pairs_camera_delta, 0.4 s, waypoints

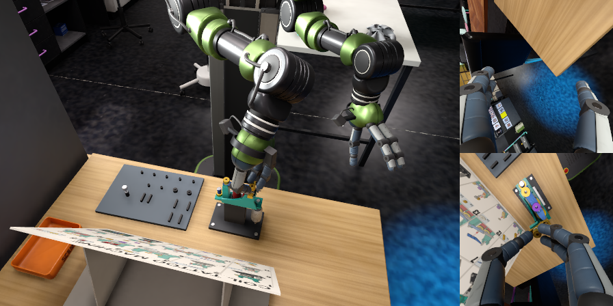R 45 64 616, 3 66 75, 69 -56 46, 9, tips 0 -14 145, 12 11 145, -12 13 147. L 339 21 713, 20 98 6, -21 -1 98, 126, tips 0 75 145, 12 -74 147, -12 -74 147. Base. Camera 1533, 1 -69 -72

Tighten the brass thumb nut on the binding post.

R: position x=+1 y=+2 z=+1 rotation rx=-0.1 ry=-38.7 rz=-39.9 grip=-8 thumb thumb_x=+0 thumb_y=+2 thumb_z=+1 index index_x=+0 index_y=-4 index_z=+1 middle middle_x=+0 middle_y=-7 middle_z=+0 | L: position x=+0 y=+0 z=+0 rotation rx=+0.2 ry=+0.2 rz=+0.0 index index_x=+0 index_y=+0 index_z=+0 middle middle_x=+0 middle_y=+0 middle_z=+0 | base forward=+0 left=+0 turn_left=+0.0
